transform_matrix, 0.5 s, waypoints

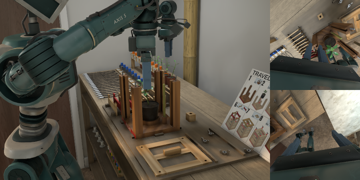R 423 -299 395, -1 -1 -100, 0 -100 1, 110. L 540 287 327, 0 0 -100, -43 -90 0, 20. Base. Camera 408 -1089 638, -2 94 -33, 100 1 -4
right matrix: 1.000 0.001 -0.005 0.423 0.001 -1.000 -0.006 -0.299 -0.005 0.006 -1.000 0.395; gripper: 0.110
left matrix: 0.901 -0.433 -0.002 0.540 -0.433 -0.901 0.000 0.287 -0.002 0.001 -1.000 0.327; gripper: 0.020
base: 0.000 0.000 0.000

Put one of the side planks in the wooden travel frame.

right matrix: 1.000 0.000 0.001 0.423 0.000 -1.000 0.001 -0.299 0.001 -0.001 -1.000 0.395
left matrix: 0.902 -0.432 -0.001 0.541 -0.432 -0.902 0.004 0.293 -0.002 -0.003 -1.000 0.328
base: -0.001 0.003 0.004
